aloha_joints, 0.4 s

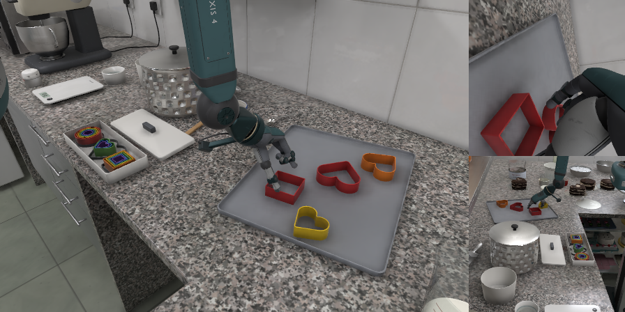R joints 7 68 108 -42 -45, 589 -74 53, 23 -45 -86, 89 46 -1, 54, tips 15 0 125, 15 94 126, 6 43 74. Torso joints 896. Base. Camera 190 -519 498, 43 71 -56, 84 -53 -3
[0.114, 1.186, 1.889, -0.741, -0.779, 0.56, 0.015, 0.000, 0.125, 0.015, 0.094, 0.126, 0.006, 0.043, 0.074, 0.896, 0.000, 0.000, 0.000]

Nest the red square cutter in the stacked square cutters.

[0.115, 1.211, 1.870, -0.748, -0.779, 0.55, 0.015, 0.001, 0.125, 0.015, 0.092, 0.126, 0.006, 0.043, 0.074, 0.896, 0.000, 0.000, 0.000]
